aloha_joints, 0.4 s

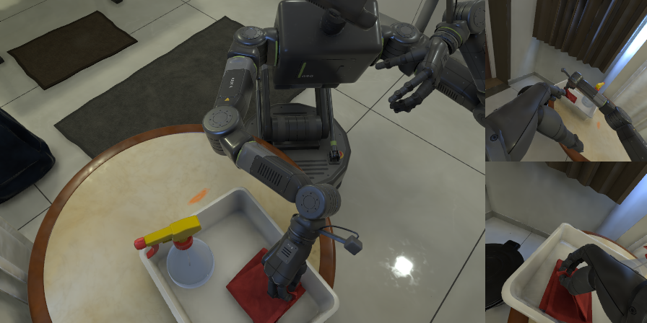R joints 114 17 -76 59 -139 90 -87, 805 -173 770, 23 10 -97, 62 -78 7, 0, tips 16 41 123, 24 56 125, 6 56 123, -10 43 56, -22 42 51. L joints 108 38 -22 132 -96 91 -74, 434 62 1019, 2 -85 -53, -100 1 -5, 96, tips 15 12 123, 21 -106 124, 4 -106 125, -13 -107 122, -28 -104 102. Torso joints 47. Camera 1023 -284 1581, -57 3 -82, 4 100 0
[1.886, 0.671, -0.377, 2.301, -1.671, 1.588, -1.300, 1.00, 0.015, 0.012, 0.123, 0.021, -0.106, 0.124, 0.004, -0.106, 0.125, -0.013, -0.107, 0.122, -0.028, -0.104, 0.102, 1.998, 0.299, -1.325, 1.036, -2.422, 1.568, -1.520, 0.00, 0.016, 0.041, 0.123, 0.024, 0.056, 0.125, 0.006, 0.056, 0.123, -0.010, 0.043, 0.056, -0.022, 0.042, 0.051, 0.047]

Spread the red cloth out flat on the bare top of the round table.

[1.887, 0.671, -0.377, 2.301, -1.671, 1.588, -1.300, 1.00, 0.015, 0.012, 0.123, 0.021, -0.106, 0.124, 0.004, -0.106, 0.125, -0.013, -0.107, 0.122, -0.028, -0.104, 0.102, 1.998, 0.299, -1.326, 1.037, -2.423, 1.569, -1.520, 0.00, 0.016, 0.043, 0.122, 0.023, 0.053, 0.124, 0.006, 0.055, 0.123, -0.011, 0.043, 0.056, -0.022, 0.042, 0.051, 0.047]
